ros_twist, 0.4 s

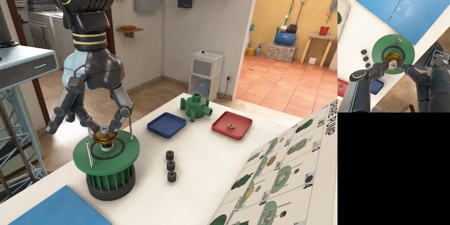R 620 -82 191, 0 0 -100, -96 -28 0, 21, tips 0 -25 176, 30 108 171, 0 20 177, -30 94 176. Base. Camera 897 -412 467, -29 81 -51, 94 35 3

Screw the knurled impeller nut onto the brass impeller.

twist: {linear: {x: 0.001, y: 0.000, z: 0.010}, angular: {x: 0.00, y: 0.03, z: 1.30}}
gripper: {position: 0.027}
thumb: {thumb_x: 0.000, thumb_y: -0.010, thumb_z: 0.001}
index: {index_x: 0.000, index_y: 0.000, index_z: 0.000}
middle: {middle_x: 0.000, middle_y: 0.009, middle_z: 0.001}
ring: {ring_x: 0.000, ring_y: 0.000, ring_z: 0.000}
cmd_vel: {linear: {x: 0.000, y: 0.000}, angular: {z: 0.000}}
